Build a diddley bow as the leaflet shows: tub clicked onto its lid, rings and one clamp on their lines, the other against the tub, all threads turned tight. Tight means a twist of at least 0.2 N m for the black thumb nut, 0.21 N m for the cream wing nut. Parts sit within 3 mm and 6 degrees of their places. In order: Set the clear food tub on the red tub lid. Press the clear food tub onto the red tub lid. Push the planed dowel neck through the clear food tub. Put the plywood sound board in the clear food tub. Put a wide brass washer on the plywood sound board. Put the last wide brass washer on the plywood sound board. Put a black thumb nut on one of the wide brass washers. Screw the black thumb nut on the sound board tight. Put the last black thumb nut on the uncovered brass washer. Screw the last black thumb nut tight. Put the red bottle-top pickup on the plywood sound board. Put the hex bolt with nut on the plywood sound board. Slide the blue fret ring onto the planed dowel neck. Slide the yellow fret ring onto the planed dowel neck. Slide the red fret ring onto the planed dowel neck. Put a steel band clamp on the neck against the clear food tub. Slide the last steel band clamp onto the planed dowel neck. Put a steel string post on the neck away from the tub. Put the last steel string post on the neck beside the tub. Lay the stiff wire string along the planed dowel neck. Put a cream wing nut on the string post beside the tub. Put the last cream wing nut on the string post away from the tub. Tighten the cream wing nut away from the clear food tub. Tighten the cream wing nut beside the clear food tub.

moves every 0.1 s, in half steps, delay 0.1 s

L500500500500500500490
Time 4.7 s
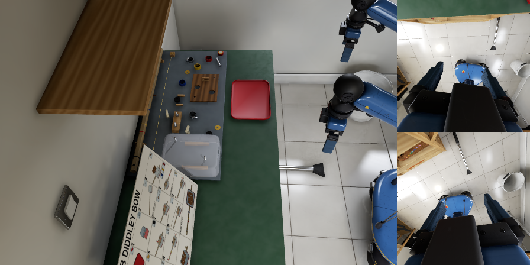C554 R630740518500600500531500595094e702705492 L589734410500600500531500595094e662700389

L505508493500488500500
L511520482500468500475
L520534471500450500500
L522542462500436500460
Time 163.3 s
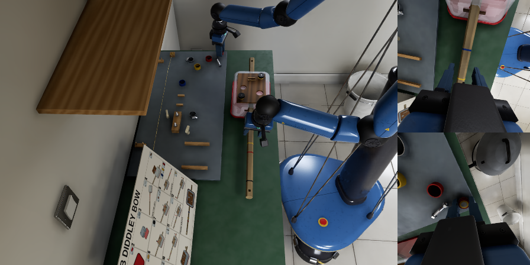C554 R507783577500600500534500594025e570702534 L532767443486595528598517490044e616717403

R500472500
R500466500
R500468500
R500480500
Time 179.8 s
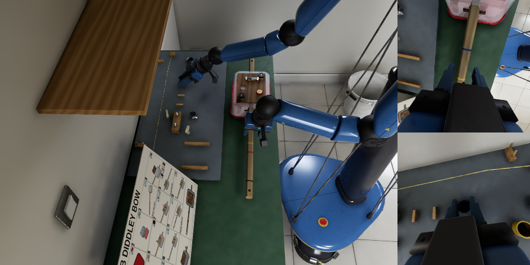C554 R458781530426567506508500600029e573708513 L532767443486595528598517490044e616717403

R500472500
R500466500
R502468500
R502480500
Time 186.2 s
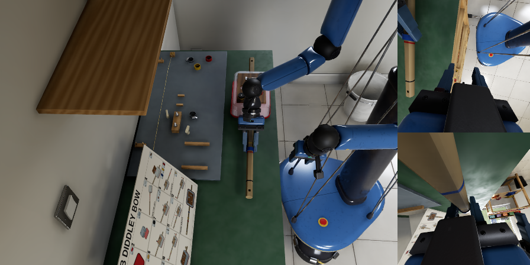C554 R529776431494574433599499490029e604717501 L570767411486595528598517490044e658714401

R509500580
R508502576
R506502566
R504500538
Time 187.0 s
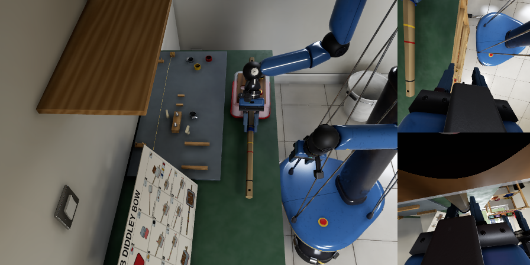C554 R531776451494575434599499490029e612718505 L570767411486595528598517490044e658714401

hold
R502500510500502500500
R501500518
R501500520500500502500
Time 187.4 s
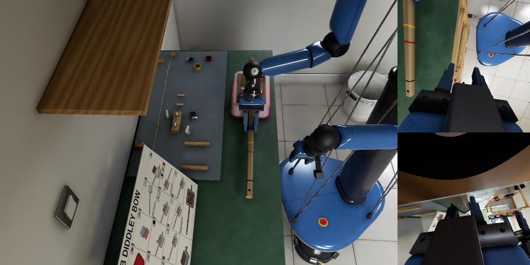C554 R532776453493575434599499489029e613718505 L570767411486595528598517490044e658714401

R503500520500500502510
R502500512500500500509
hold
hold
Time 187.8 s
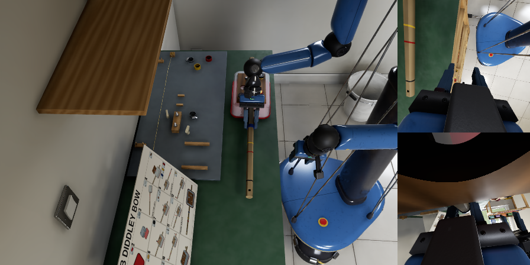C554 R532776456493575434599500489032e614718505 L570767411486595528598517490044e658714401

hold
hold
R500494500
R500472500
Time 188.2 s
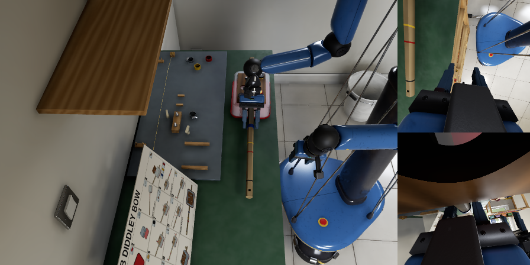C554 R532776456493575434599500489038e614718505 L570767411486595528598517490044e658714401

R500448502
R496432511504498501500
R488430526511494504500
R470442555524488508500
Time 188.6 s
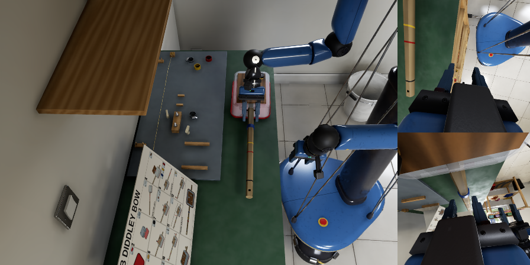C554 R531762458493577437600502491038e614718505 L570767411486595528598517490044e658714401

R453458586536484512503
R444480606545480515500
R439498615549478517500
R437504617551476518500
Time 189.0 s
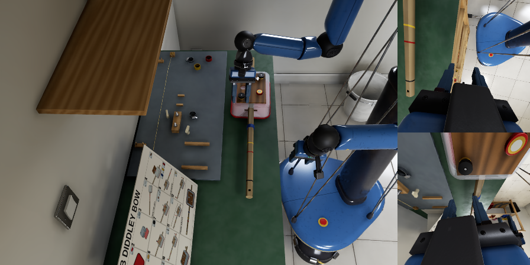C554 R521757477491590458599512505041e606718505 L570767411486595528598517491044e658714401

R438504619551476518500
R436502619553476518500
R436502619553476518500
R434500620551478518503
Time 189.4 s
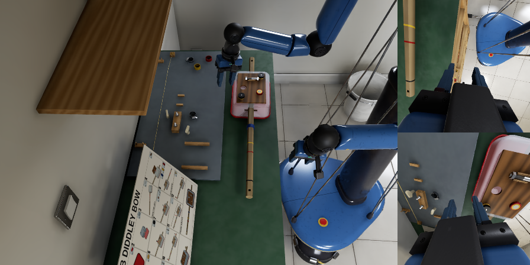C554 R505757506481598497593519532041e595716506 L570767411486595528598517491044e658714401

R434500620551478518500
R434498618551476518500
R436496617551476518500
R434494618553476518500
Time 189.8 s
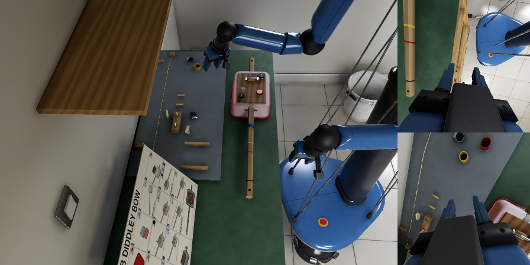C554 R491757532466590528583515553044e590715507 L570767411486595528598517491044e658714401

R437502613551476518500
R443528598545480517500
R454558580537484514500
R470570551526488508500
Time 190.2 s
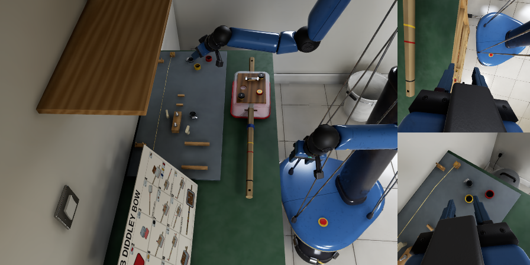C554 R479763554451572549573504568044e586714510 L570767411486595528598517491044e658714401

R482564527515492506500
R493540509
hold
hold
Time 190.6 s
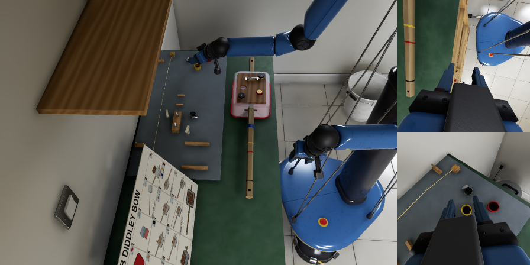C554 R476772557447567552571501571044e583713511 L570767411486595528598517490044e658714401

hold
R502520500502498500500
R502538500502498500497
R502538500
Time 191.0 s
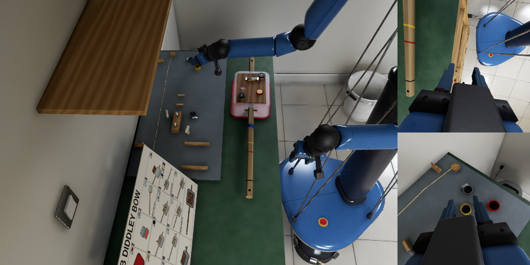C554 R477776557447567552570500571044e582712511 L570767411486595528598517490044e658714401

R502530498
R502524498
R500518500
R500510500
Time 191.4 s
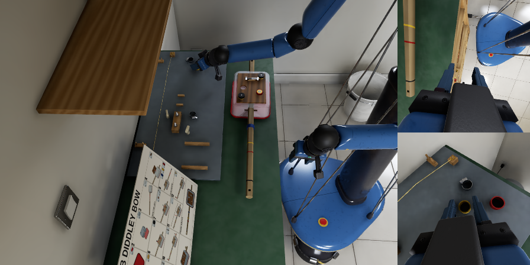C554 R477781557447567552570500571041e581712512 L570767411486595528598517490044e658714401

hold
hold
R500500500500500500483
hold
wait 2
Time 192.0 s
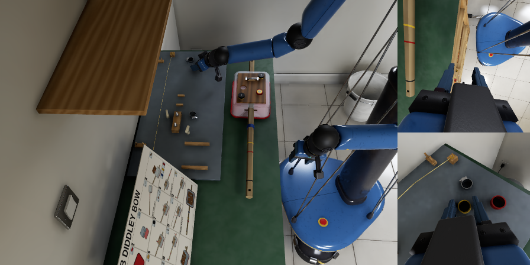C554 R477782557447567552570500571030e580711512 L570767411486595528598517490044e658714401

hold
hold
R500498500500500500495
R500484500
R500470500
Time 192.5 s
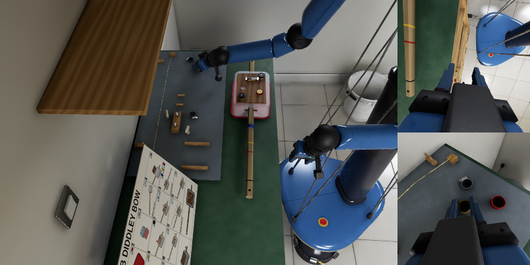C554 R477780557447567552570500571029e581712512 L570767411486595528598517490044e658714401

R502466500
R500468500
R500480500
hold
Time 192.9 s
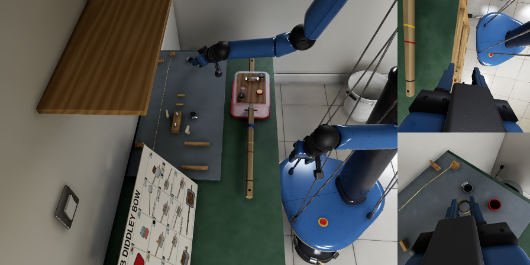C554 R477774557447567552570500571029e583713511 L570767411486595528598517490044e658714401

hold
hold
R502470489498502498500
R507442470493504497500
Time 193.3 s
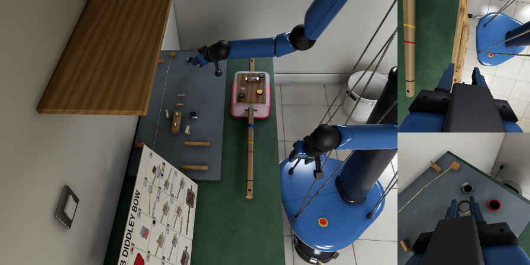C554 R477772556448567552571500571029e584713511 L570767411486595528598517490044e658714401

R520446432483508495500
R529466398476512492500
R532484380472512488500
R535500373468514487500
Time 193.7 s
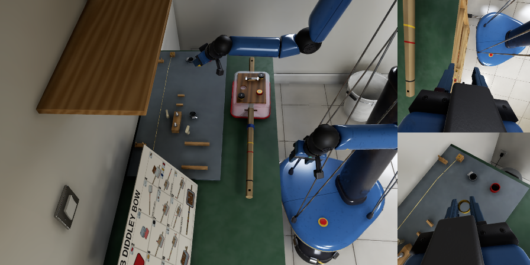C554 R481763540454576546575506566029e588714507 L570767411486595528598517490044e658714401

R534506369468514489500
R534508369468514489500
R534506369468516487500
R536504367468516487500
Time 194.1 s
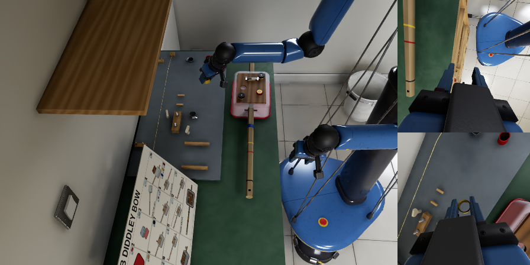C554 R489764511465589530582514555029e589715503 L570767411486595528598517490044e658714401

R536504367468514487500
R534504367466514489500
R534502367466516489500
R534502367468516487500
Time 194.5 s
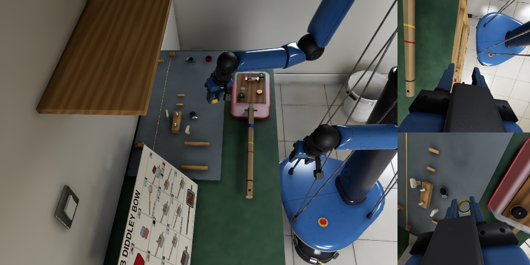C554 R498765479476597508590519539029e588714497 L570767411486595528598517490044e658714401

R534502367468514487500
R534502367468514489500
R534500367466516489500
R534500367466516489500
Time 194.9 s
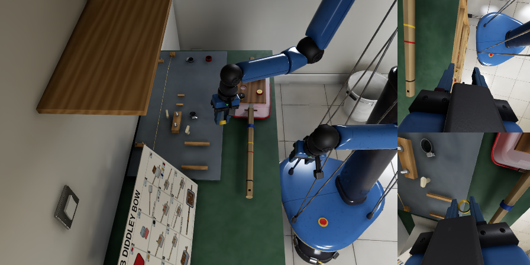C554 R505765449485598487595518525029e586713492 L570767411486595528598517490044e658714401

R533500365468514487500
R531498365468514487500
R531498365466516489500
R532498367466516489500
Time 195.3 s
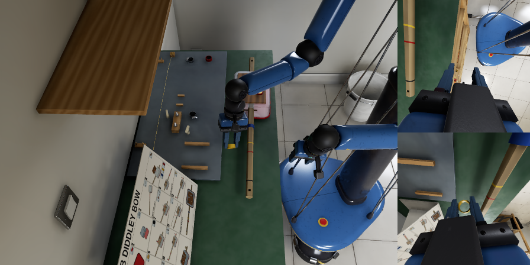C554 R512765420491593465599513510029e584711485 L570767411486595528598517490044e658714401

R532496367468516489500
R532496367468516489500
R532496367466514489500
R529500374468514489500
